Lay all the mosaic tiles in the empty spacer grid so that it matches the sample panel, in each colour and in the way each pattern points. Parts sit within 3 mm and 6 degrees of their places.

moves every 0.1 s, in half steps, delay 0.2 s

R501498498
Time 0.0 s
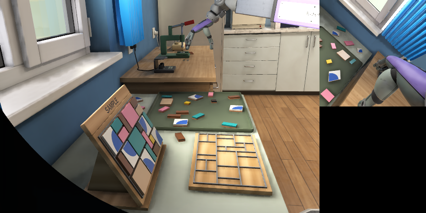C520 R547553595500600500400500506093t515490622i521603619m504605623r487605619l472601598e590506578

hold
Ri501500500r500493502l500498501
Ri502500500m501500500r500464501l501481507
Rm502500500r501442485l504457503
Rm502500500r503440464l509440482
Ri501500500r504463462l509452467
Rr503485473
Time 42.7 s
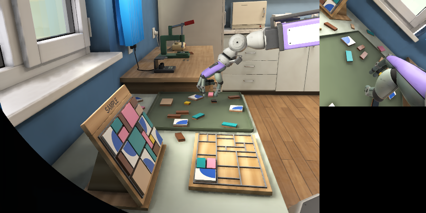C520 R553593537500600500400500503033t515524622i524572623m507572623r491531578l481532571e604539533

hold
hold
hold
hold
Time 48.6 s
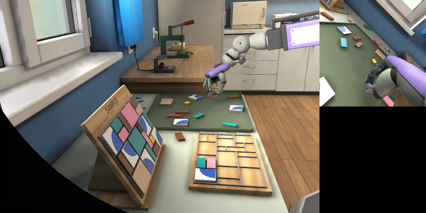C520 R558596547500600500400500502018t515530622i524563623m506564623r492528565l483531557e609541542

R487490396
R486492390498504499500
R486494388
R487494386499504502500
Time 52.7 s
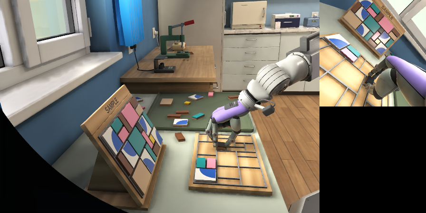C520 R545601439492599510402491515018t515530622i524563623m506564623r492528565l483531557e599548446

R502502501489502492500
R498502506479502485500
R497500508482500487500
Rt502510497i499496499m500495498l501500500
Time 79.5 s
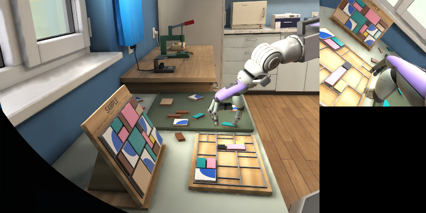C520 R552593459499600498401499513041t515520622i524575623m507576623r492531578l482532570e603539472

R445500613500498500500
R445502613503496500500
R446506616
R447508614502496501500
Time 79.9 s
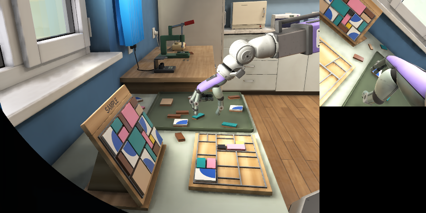C520 R541592482499600498400499510060t515510622i524585623m507585623r492531578l482532570e592539491

R451512605
R456514594502498501500
R467516575
R477516554
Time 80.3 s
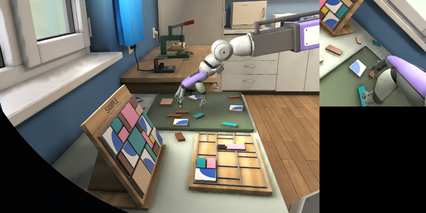C520 R529594505500600499400500507061t515510622i524586623m507585623r492531578l482532570e581541510

R487514532500498500500
R494512515
hold
R500500503
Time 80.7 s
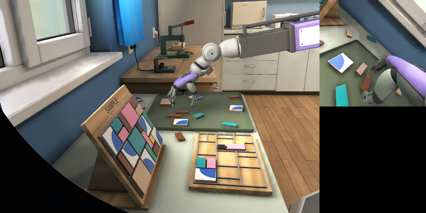C520 R522598520500600499400500505061t515510622i524586623m507585623r492531578l482532570e574544520

hold
hold
hold
R502514501
R502528501
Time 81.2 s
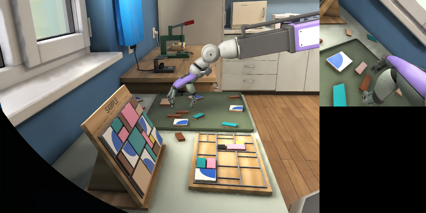C520 R521599521500600500400500505061t515510622i524586623m507585623r492531578l482532570e574545521

R502528501
R502520501
R502510501
hold
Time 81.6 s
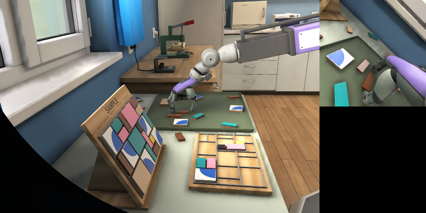C520 R521604521500600500400500505061t515510622i524586623m507585623r492531578l482532570e574549521

hold
Rt500504500i500497500m500496500
Rt500507500i500493500m500495500
Rt500511500i500490500m500495500
Ri500496500m500494500
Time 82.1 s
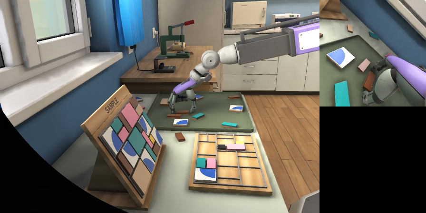C520 R521605521500600500400500505060t515510622i524585623m507584623r492531578l482532570e574550521

R500496500t501500500i500501500m500494500
Ri500498500m500498499r500500499l501500500
R502494501t501505499i499496500m500496499r500499497l501499497
R502490501t500511498i499494500m500496499r500499496l502499496
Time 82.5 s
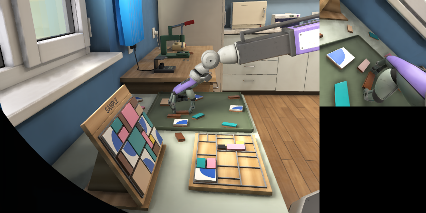C520 R521605520500600500400500505049t515515622i524580623m507578624r492531578l482532570e574550521

R502484501r500499496
R502478501t500512498i500492500m500493499r500499496l502499496
R502474501i500492499r500499496l501499496
R502470501t500512498i500491499m499492498r500499496l501499496
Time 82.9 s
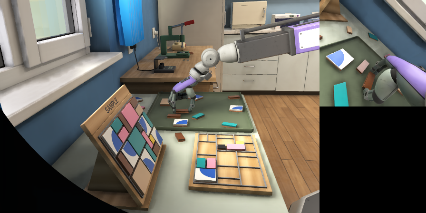C520 R521603521500600500400500505047t515516622i523578623m507578623r492530575l483531566e574548521

R502474501i499492499r500499496l501499496
R502484501r500499496l501500497
Ri499494500m500494499r500499496
Rt501513498r500499496l500501498
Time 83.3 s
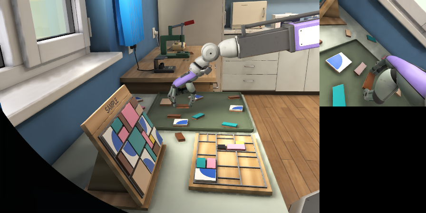C520 R521598521500600500400500505046t514515622i524576623m506577623r492529570l484530561e574544521

hold
R505494496500498500500t501514498i500493499r500500496l500501498
R509486487500494500500
R518480471500486500500
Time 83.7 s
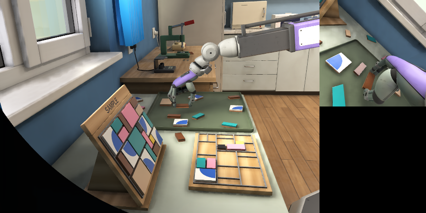C520 R521598521500600500400500505046t514515622i524577623m506577623r492528567l484531558e574543521

R528480453500476500500
R538482431500464500500t501513498r500501498
R549486412498454499500
R557488398497448500500
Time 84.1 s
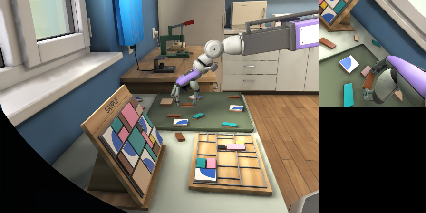C520 R525594513500600500400500492046t514515622i524577623m506577623r492528565l483531557e577541518

R559490390496444499500
R563494385497442498500
R563496385497442498500
R563498385497440498500
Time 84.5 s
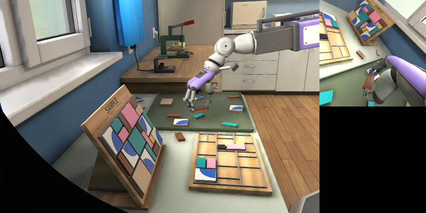C520 R537592492500600500410500456046t514515622i524577623m507577623r492529564l483531556e585539509

R562502387497440498500
R562504387497442498500
R563506385497440498500
R559510390497442498500
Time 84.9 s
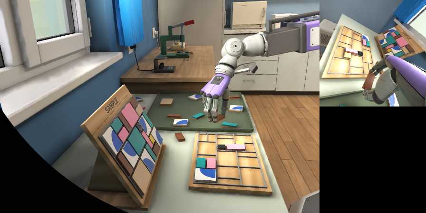C520 R550593468502600500436501423046t514515622i524577623m507577623r492529564l483531556e589539497

R554514398498448499500
R547516416498456499500
R537518436498466496500
R524518458498478496500
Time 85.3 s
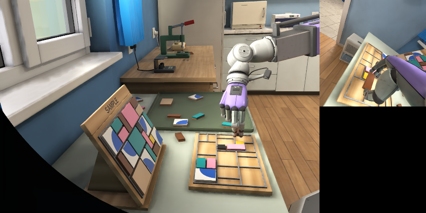C520 R561595449502600500466501406046t514515622i524577623m507577623r492529564l483531556e590541482

R512514479498488499500
R506508492
hold
hold
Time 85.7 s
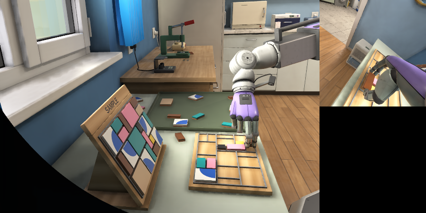C520 R566599439503600500483501401046t514515622i524577623m507577623r492529564l483531556e589544474

R502498501
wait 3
R502504501498500510500
R503510500495502521500
R504510501496502517500
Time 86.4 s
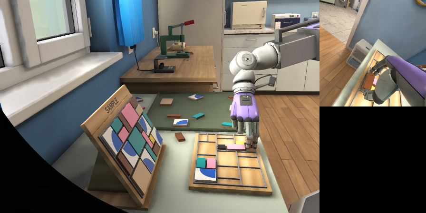C520 R566599438503600500484500401046t514515622i524577623m507577623r492529564l483531556e589545474

R503508502
hold
R503500502501500498500
R502500501502500490500
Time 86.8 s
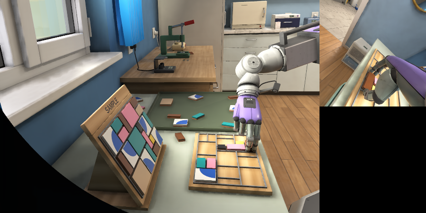C520 R566602438494600498483496402046t514515622i524577623m507577623r492529564l483531556e594547475

R497502500505500482500
R496500502504500483500
R499498502t501510498i499495499m500495499
Rt500503500i500498500m500498500
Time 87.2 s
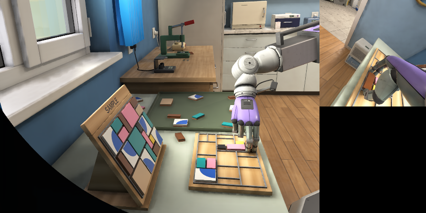C520 R566602438502600500483501401046t514515622i524577623m507577623r492529564l483531556e591547474

Rt500499500i500501500m500501500r500500501
Rr500500501
Ri500501500m500501500r500500499
Rt500499500i500501500m500501500r500500499
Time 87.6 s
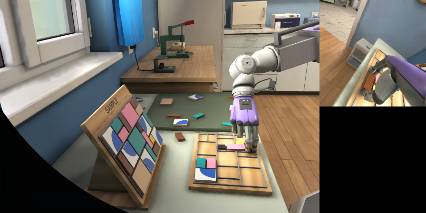C520 R566602438504600500483501401049t514514622i524578623m507578623r492529565l483531557e589547473

Rt500497500i500503500m500503500
Rt500495500i500504500m500505500
Rt500498500i500503500
Rt500501500i500502500r500500503l500500502
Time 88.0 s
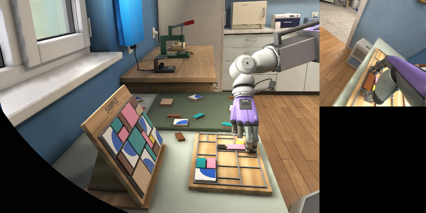C520 R566602438504600500483501401053t514512622i524580623m507580623r493529565l483531557e589547473

Rr499499505l499500509
Rr499502509l499500506
Rt501501500r499502507l499501509
Rr500502505l500501506
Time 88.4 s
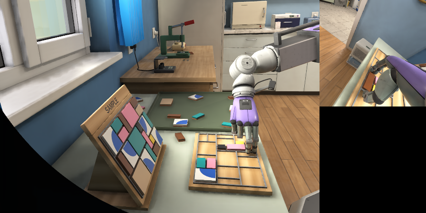C520 R566602438504600500483501401056t514511622i524582623m507583623r492528569l483531562e589547473

Rr500501504l500501506
R502496501l500501502
R502486501l500501502
R499472504
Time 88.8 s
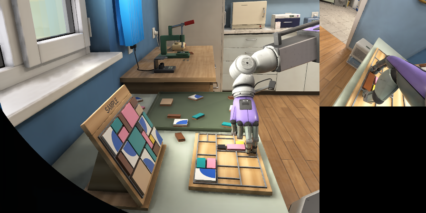C520 R566602438504600500483501401056t515512622i524582623m507583623r492531576l482532568e589547473

R493462524500504500500
R483460549499512502500t500499500i500502500m500501500l500500501
R471466577499520502500t500497500i500503500m500502500
R461476597500524503500
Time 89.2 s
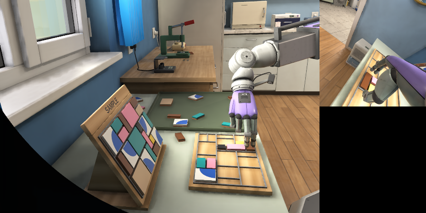C520 R565597441504600500481501402056t515512622i524583623m507583623r492531578l482532570e589543475

R455486613502526501500
R453492621502528501500
R453498621500530503500
R452500625500530503500
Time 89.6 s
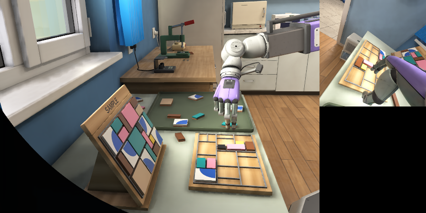C520 R556592462503600499464500407061t515509622i524585623m507585623r492531578l482532570e587539490

R453504623502530501500
R451508622503530502500
R455514613503528502500
R460516599502524501500
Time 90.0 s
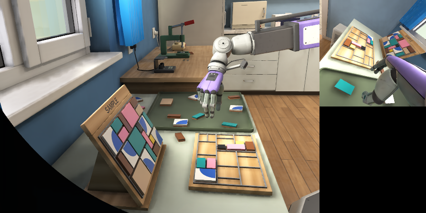C520 R547593483502600499447500415061t515509622i524585623m507585623r492531578l482532570e583539510

R469518579502520501500
R478518560503514502500
R488516535502508501500
R496512517502504501500
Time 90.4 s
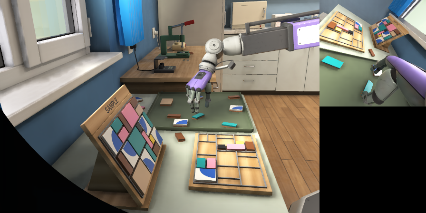C520 R538597505501600499432500427061t515509622i524585623m507585623r492531578l482532570e579542525

R499506504
hold
hold
R502498501
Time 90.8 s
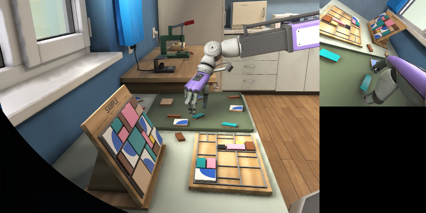C520 R536599509500600500430500429061t515509622i524585623m507585623r492531578l482532570e578545528

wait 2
R502516501
R502530501
R502530501
R502518501
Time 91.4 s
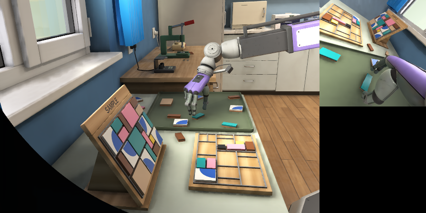C520 R536601509500600500430500429061t515509622i524585623m507585623r492531578l482532570e578546528

R502508501
hold
hold
Rt500504500i500496500m500496500
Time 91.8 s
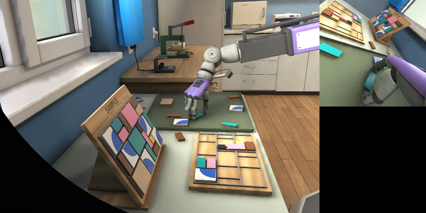C520 R536605509500600500430500429061t515509622i524585623m507585623r492531578l482532570e578550528

Rt500508500i500493500m500493500
Rt500511500i500490500m500495500
Ri500495500m500495500
Rt500499500i499500500m500499500
Rt500501499i499498500m499497499r500500499l501500500
Rt501506499i499495500m499495499r500499496l501499497
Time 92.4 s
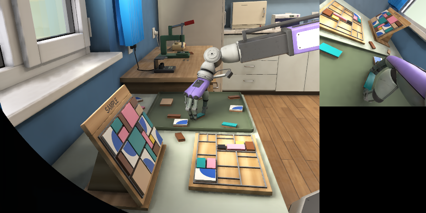C520 R536605509500600500430500429048t515515623i524578623m507579623r492531578l482532570e578550528

Rt501510498i500494500m500494499l502499496
Rr500499496
Rt501513498i500492499m500493499r500499496l502500496
R502496501m500492499r500499496l501499496
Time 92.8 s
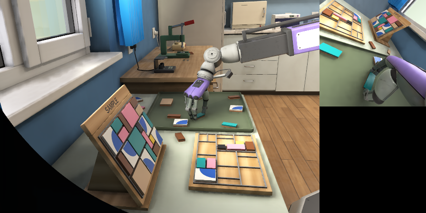C520 R536605509500600500430500429047t515515622i524577623m506578623r492530575l482531568e578550528

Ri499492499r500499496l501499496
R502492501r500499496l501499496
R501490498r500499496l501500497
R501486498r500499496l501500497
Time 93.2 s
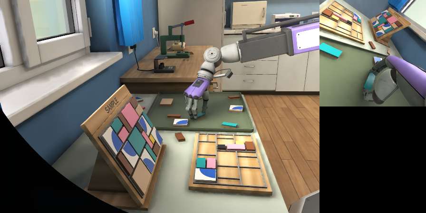C520 R536605509500600500430500429046t515515622i524577623m507577623r492529572l483531563e578549528

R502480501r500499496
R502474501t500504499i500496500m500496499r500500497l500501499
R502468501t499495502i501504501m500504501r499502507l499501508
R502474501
